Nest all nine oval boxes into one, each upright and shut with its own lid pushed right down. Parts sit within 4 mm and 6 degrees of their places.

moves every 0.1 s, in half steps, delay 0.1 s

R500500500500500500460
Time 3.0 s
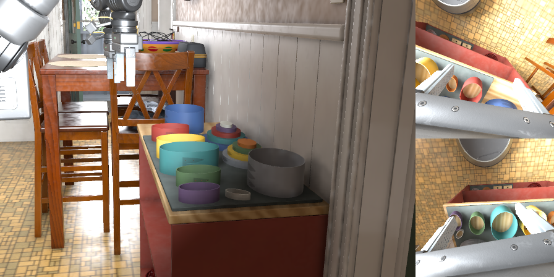C514 R445542573500600500463500593110e451441516 L417554685500600500462500593110e361459700

R504502499500508500460
R513508496500518500460
R526514490500536500460
R537522485500556500460
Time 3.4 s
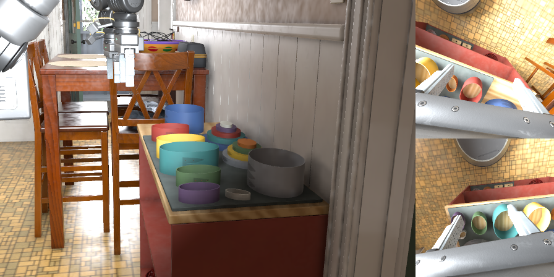C514 R447543573500600500471500596076e452442516 L417554685500600500462500593110e361459700

R545526482500568500460
R549528483500572500460e526522488
R549526483500572500460
R547526483500572500500
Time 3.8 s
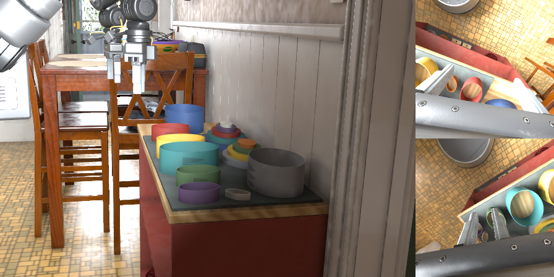C514 R457549569500600500524500597011e458447513 L417554685500600500463500593110e361459700

R547528483500572500500
R549528483500572498500
R549528483500572498500e522526487
R549528483500572500500e520524487
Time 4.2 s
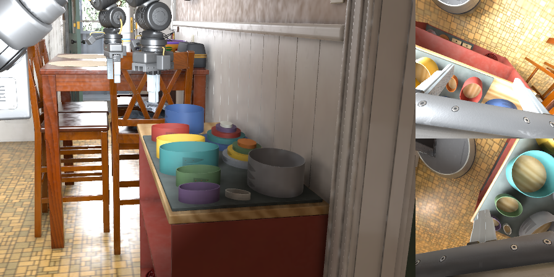C514 R466554566500600500564500577000e463452511 L417554685500600500463500593110e361459700

R549528483500572500500e524532485
R547526483500572500500e535546479
R547528483500572500500e535548479
R549528481500572498500
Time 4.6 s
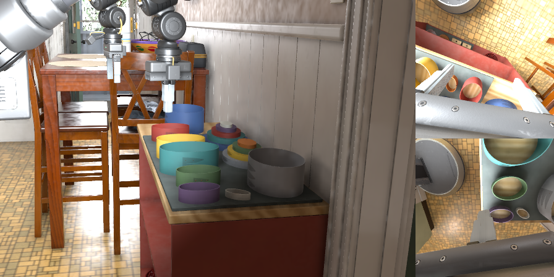C514 R476559562499600500594501535000e468459507 L417554685500600500462500593110e361459700

R549528481500572498500
R547526483500572500500
R547526483500572500500
R547528483500572500500
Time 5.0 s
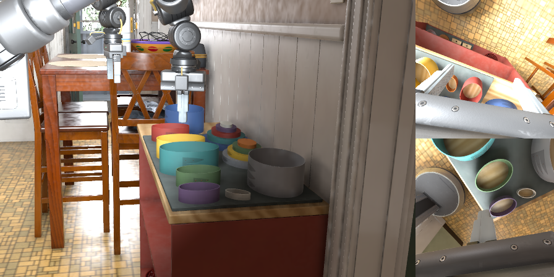C514 R486565559500600500599501484000e473467504 L417554685500600500463500593110e362459700

R549528483498572500500
R549528483498572500500
R547528485500572498500e511526496
R547528483500572498500e511528494
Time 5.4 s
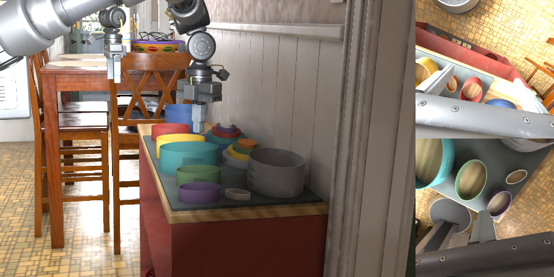C514 R496571555499600500578501438000e477474502 L417554685500600500463500593110e361459700

R549526483500572498500
R549526483500572500500
R549528483500572500500
R547528483500572500500
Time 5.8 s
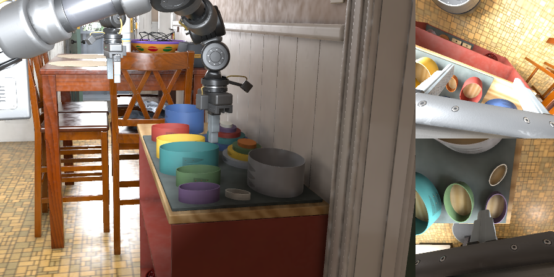C514 R506577552500600500537500407000e479481501 L417554685500600500462500593110e361459700

R547528483500572500500
R547526483500570498500
R545532484500568498500
R543542484498566500500
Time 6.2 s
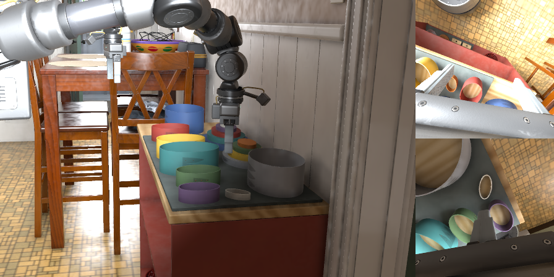C514 R516583548500600501481501402000e482491501 L417554685500600500463500593110e361459700

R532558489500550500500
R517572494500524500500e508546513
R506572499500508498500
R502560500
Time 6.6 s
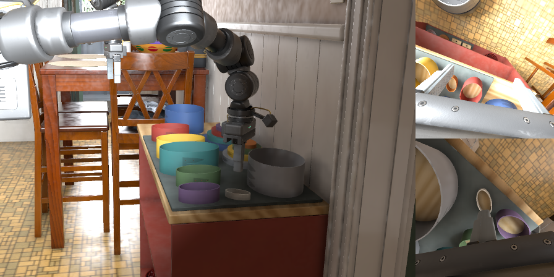C514 R521597546500600500459500409000e484501504 L417554685500600500462500593110e361459700

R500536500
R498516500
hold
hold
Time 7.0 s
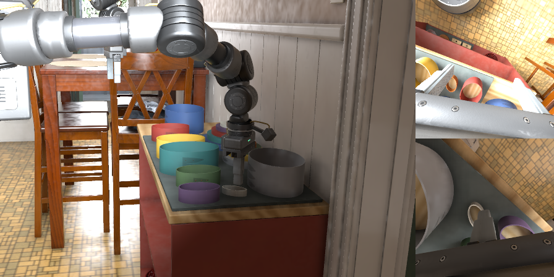C514 R521602546500600500459500409000e485504504 L417554685500600500462500593110e361459700

R500498502
R496498514500498500500
R494502527
R491514535500496502500
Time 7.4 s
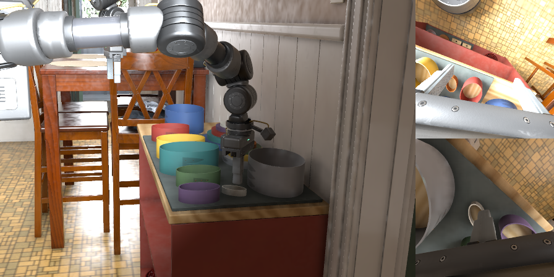C514 R520602548500600500459500409000e485504505 L417554685500600500463500593110e361459700

R491526533
R495534519500498500500
R499534506500500498513
R500524500
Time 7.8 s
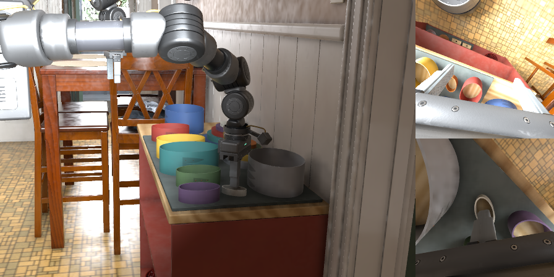C514 R519608553500600500461500408000e485509511 L417554685500600500463500593110e361459700

R500510500500500500500
hold
hold
hold
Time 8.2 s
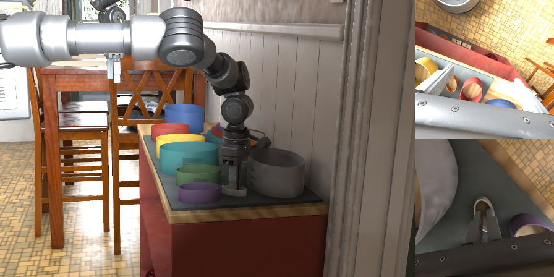C514 R519609553500600500461500408009e485509511 L417554685500600500463500593110e361459700

hold
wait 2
R498488500
R495470503
R484444514500496500500
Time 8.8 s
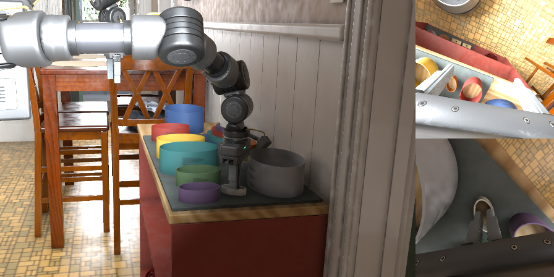C514 R519607553500600500461500408009e485509511 L417554685500600500462500593110e361459700

R468428526500494500500
R449428541500492500500
R438442554500490500500e491450517
R430458563500486502500
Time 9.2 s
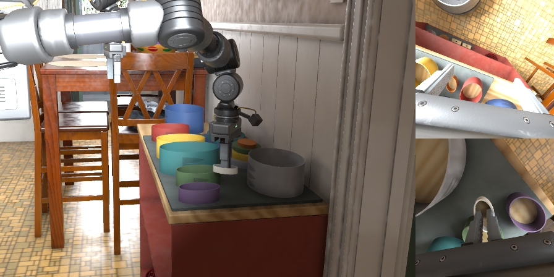C514 R510593561500600500466501406009e484498511 L417554685500600500462500593110e361459700

R426468566500486502500
R424474566500486502500
R424474566500488500500
R424476566500488500500
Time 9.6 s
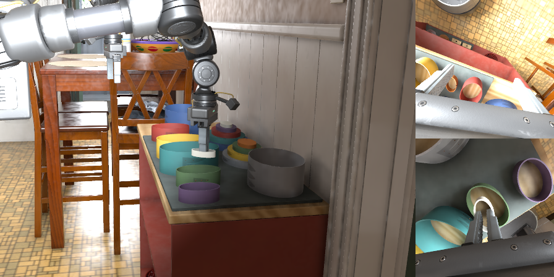C514 R497588573500600500474500403009e482494517 L417554685500600500462500593110e361459700

R428478560500488500500
R447482547500490502500
R465488531500492502500
R482494514
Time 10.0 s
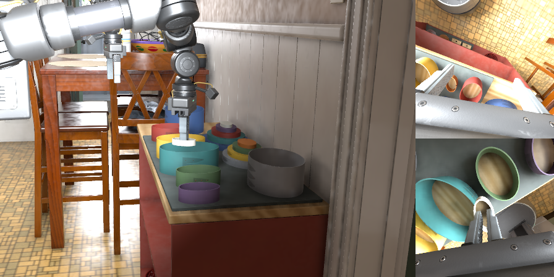C514 R483583585500600500482500402009e479491528 L417554685500600500463500593110e361459700

R493498503
hold
hold
hold
B500500505
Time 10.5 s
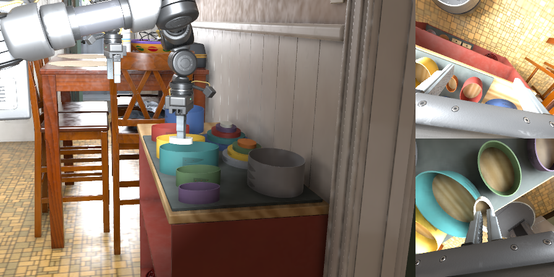C514 R482583585500600500483500401009e479491529 L417554685500600500463500593110e361459700

B500500519
R500500502 L498500500 B500500538
L495500503 B500500551
R495498505 B500500553
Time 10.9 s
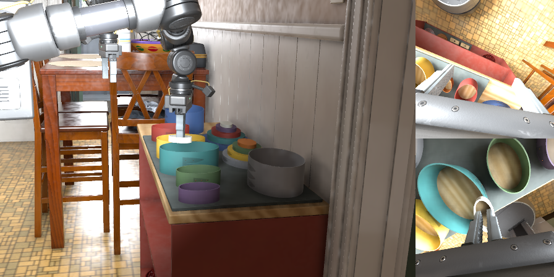C514 R481583592499600500488500401009e481491536 L410554688500600500457500590110e354459700

B500500545
B500500529
hold
R505502495 L505498495 B501500500
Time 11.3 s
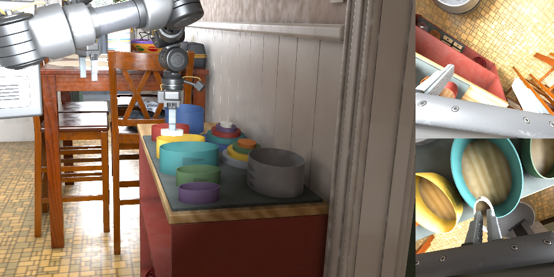C514 R474583610500600500502500400009e482491554 L391554695500600500446500584110e334459700

B503500498
B504500499
B506500500
B507500500
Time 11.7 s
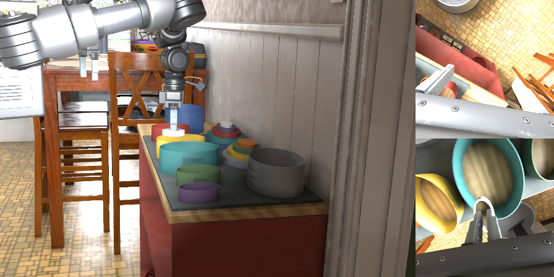C514 R476583610500600500502500400009e483491554 L393554695500600500446500584110e335459700

L502500500 B508500500
B509500500
B510500500
B510500500
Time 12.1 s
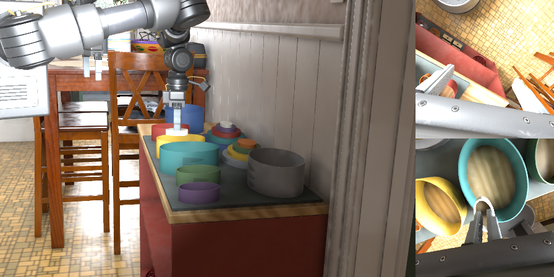C514 R479583612500600500502500400009e487491556 L396554698500600500446500584110e339459702

B510500500
B510500500
B510500500
B509500500
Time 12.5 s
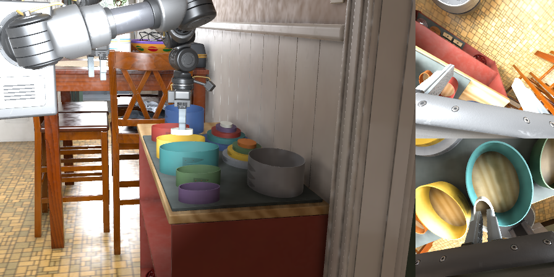C514 R482583615500600500502500400009e490491558 L399554700500600500446500584110e342459704

B508500500
B508500500
B507500500
B505500500
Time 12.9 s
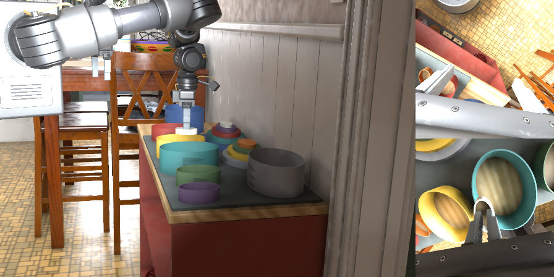C514 R486583617500600500502500400009e493491561 L403554702500600500446500584110e346459707

B503500500
hold
B504500500
B516500500
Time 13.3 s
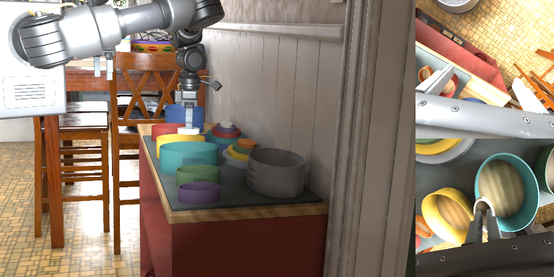C514 R487583617500600500502500400009e495491561 L404554703500600500446500584110e347459707

B531500500
B541500500
B542500500
B533500500
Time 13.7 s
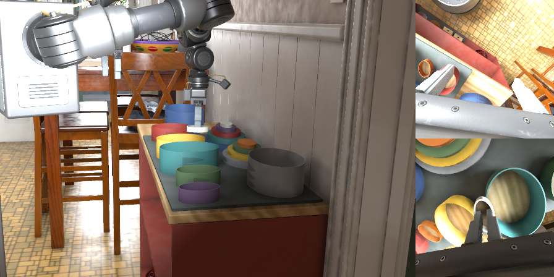C514 R496583624500600500502500400009e504491567 L413554709500600500446500584110e356459713

B517500500
B504500506
B499500520
L487494494 B499500537
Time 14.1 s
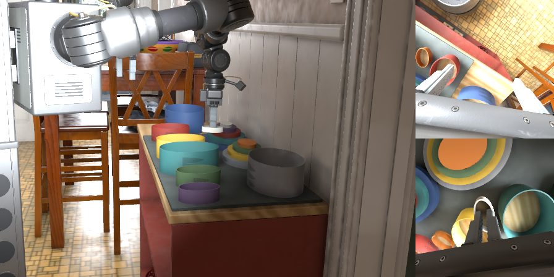C514 R505584630499600499502499400009e512491573 L422555715499600500445500584110e363459718

R499500506 B500500551
B500500561
B500500567
R496496497 L494498497 B500500569
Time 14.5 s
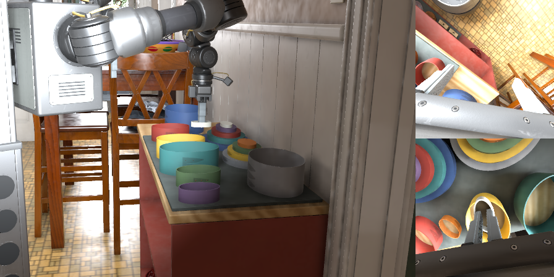C514 R495583647499600500516500401009e510491592 L400555719500600500434500575110e343459714

B500500566
B500500559
B500500548
L506500501 B500500534
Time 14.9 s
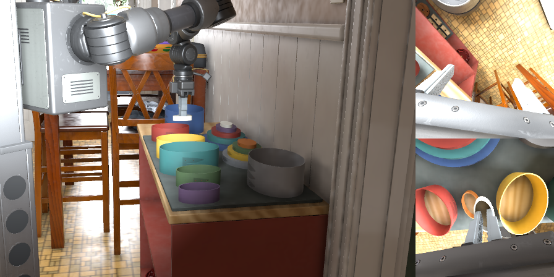C514 R478583668500600500536500407009e504491618 L370554720500600500420500561110e316459704

R503500496 L504498499 B500500517
hold
R505500497 L504498499
hold
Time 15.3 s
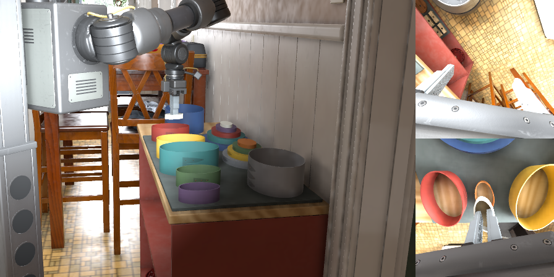C514 R472583674500600500542500409009e502491626 L362554719500600500417500555110e308459700

hold
hold
hold
hold
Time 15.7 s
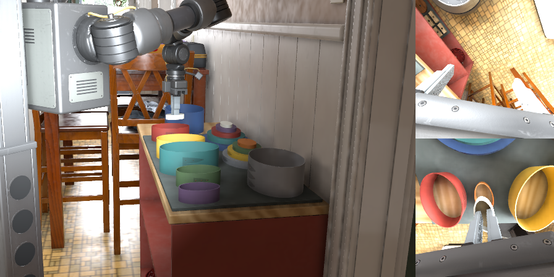C514 R472583674500600500542500409009e502491626 L362554719500600500417500555110e308459700

hold
hold
hold
R500502500
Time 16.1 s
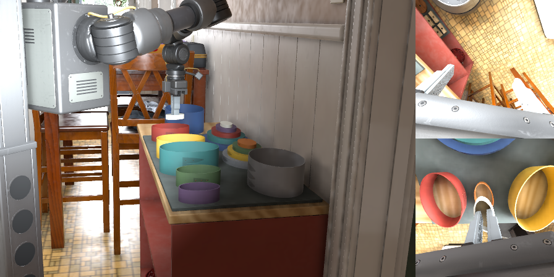C514 R473583674500600500542500409009e502491625 L362554719500600500417500555110e308459700

R500516500
R502536500
R502560502
R504576503500502500500
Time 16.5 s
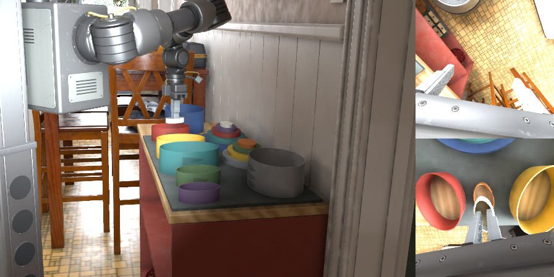C514 R473588674500600500542500409009e502493626 L362554719500600500417500555110e308459700

R502580502
R502574502
R500560500
R500542498
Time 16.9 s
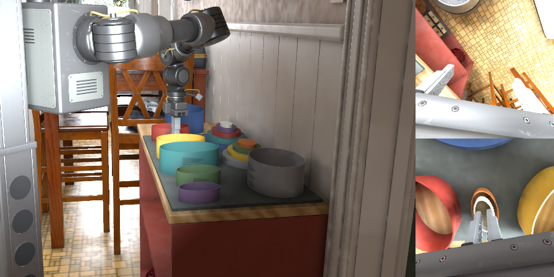C514 R473605675500600499541499409009e501507629 L362554719500600500417500555110e308459700

R500522500
R500510500
R500502500
hold
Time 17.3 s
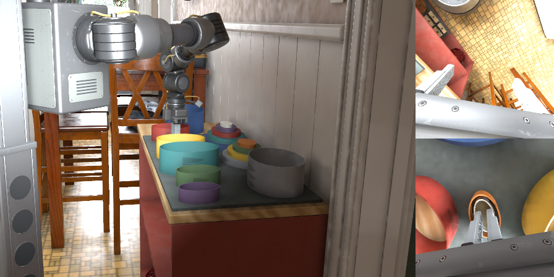C514 R473608675500600500541500409009e501509629 L362554719500600500417500555110e308459700

R500500500500500500495
R500500500500500500495
R500500500500500500495
hold
hold
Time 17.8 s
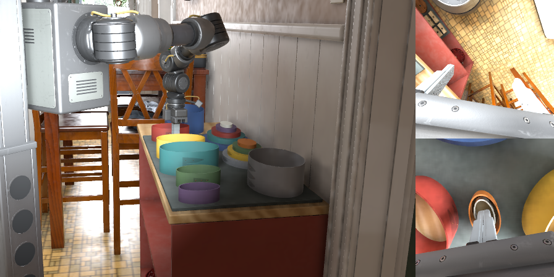C514 R473608675500600500541500409000e501509629 L362554719500600500417500555110e308459700

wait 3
R500484498
R502464500500498500500
R514442504500488500500e505452491
R529434508500476500540e506440487
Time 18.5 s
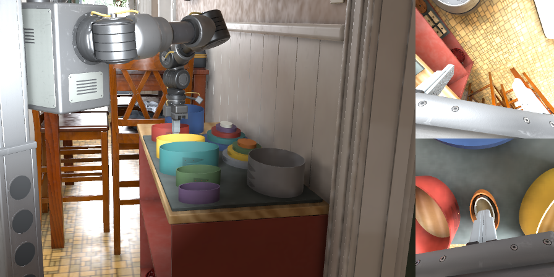C514 R474602675500600500544500410000e502504628 L362554719500600500417500555110e308459700

R551442513500458500540
R566460518500444500540
R578470522500436500536
R579472524500434500500
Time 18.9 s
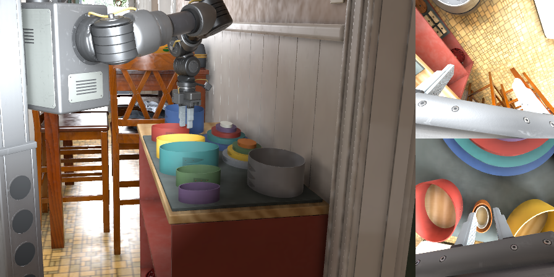C514 R486592678500600500572500431046e503495626 L362554719500600500417500555110e308459700

R577474523500434500500
R577474523502434500500e498490500
R577480523502432500500e500504502
R580486522500432498500e497518508
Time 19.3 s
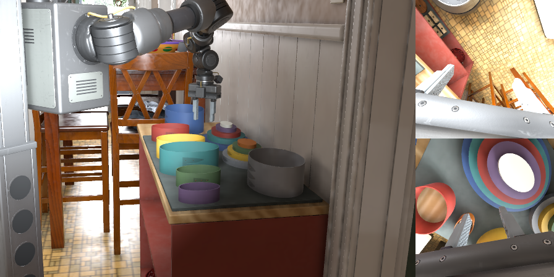C514 R503587683499600500596501472053e503493625 L362554719500600500417500555110e308459700

R578492522500434498500e492530515
R574496521500438500500e487530516
R556498516500452500500e483522518
R537498511500468498500e486522516
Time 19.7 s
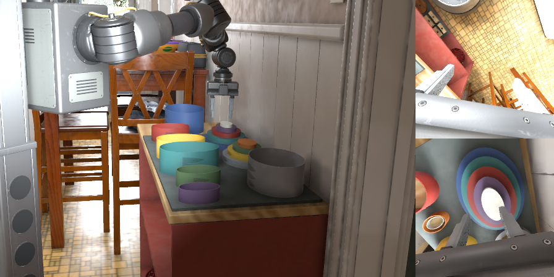C514 R516586687499600500600501510053e501497628 L362554719500600500417500555110e308459700

R518498505500484498500
hold
R500500500500498500500
hold
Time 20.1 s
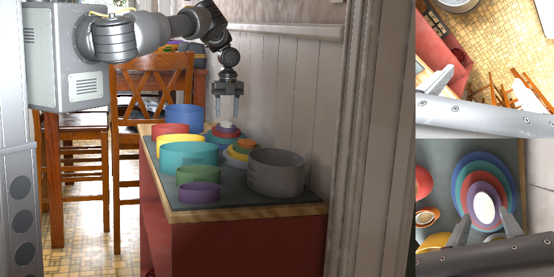C514 R519586688500600500598500521053e499500630 L362554719500600500417500555110e308459700

hold
R500514500
R500528500
R500534500
R500526500
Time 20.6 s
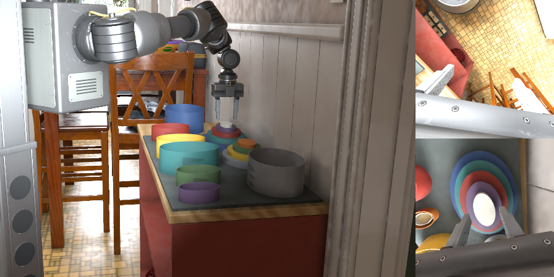C514 R519589688500600500598500521053e499503631 L362554719500600500417500555110e308459700

R500516500
hold
hold
R500500500500500500477
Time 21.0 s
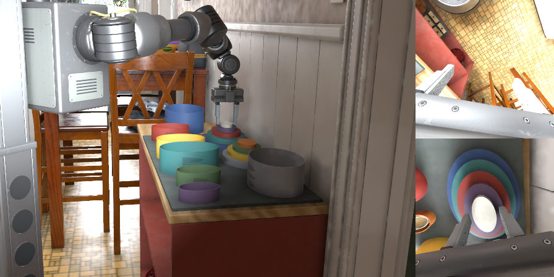C514 R519592688500600500598500521053e499504631 L362554719500600500417500555110e308459700

R500500500
hold
hold
hold
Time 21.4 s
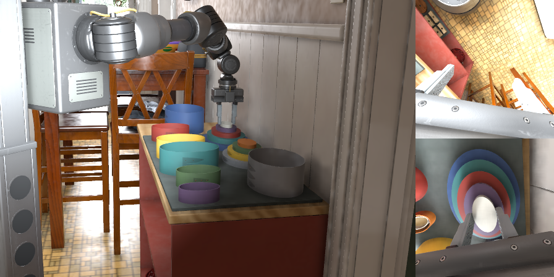C514 R519592688500600500598500521041e499504631 L362554719500600500417500555110e308459700

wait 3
R494484497500504498500
R484472496500512500500
R465474489500530500500
R444486482500546500500
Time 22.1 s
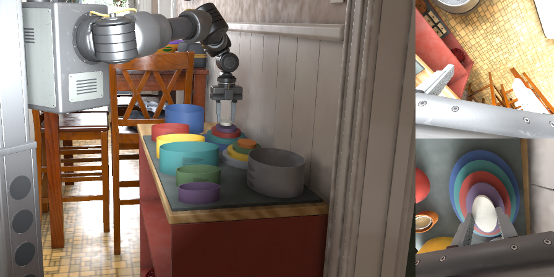C514 R517589688500600500599500515041e501501629 L362554719500600500417500555110e308459700

R432492478500558500500
R424496479500564502500e521490479
R421502476500566502500e514494486
R421502476500566500500e507490491
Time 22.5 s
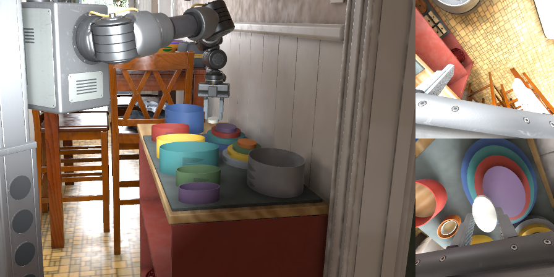C514 R503588684500600501596500474041e505499625 L362554719500600500417500555110e308459700

R421506476500566500500e503494496
R421508476500568502500e495496503
R421512476500568502500e493496505
R421514476500566502500e488500510
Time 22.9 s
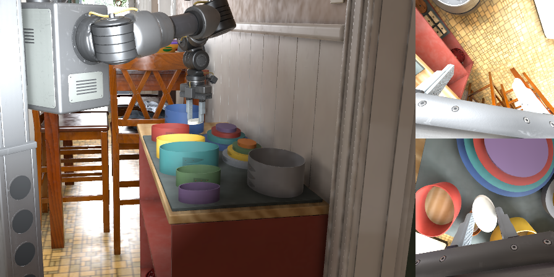C514 R487589679501600501574500432041e505498625 L362554719500600500417500555110e308459700

R430526480500558502500e486508514
R446540484500548502500e486520516
R467546489500528500500e492528511
R486542496500512500500
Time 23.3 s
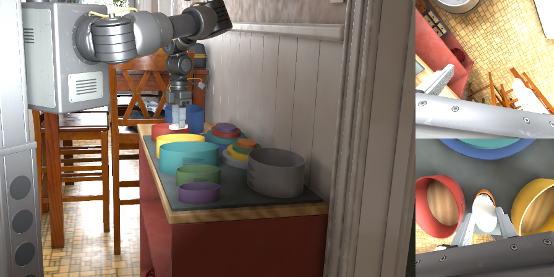C514 R474595675500600501544500410041e502501628 L362554719500600500417500555110e308459700

R498530498
R502516500
R500508500
R500506500
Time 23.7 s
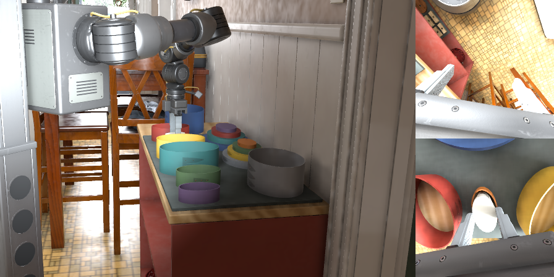C514 R473600675500600501541500409041e502505628 L362554719500600500417500555110e308459700

hold
hold
hold
R500506500
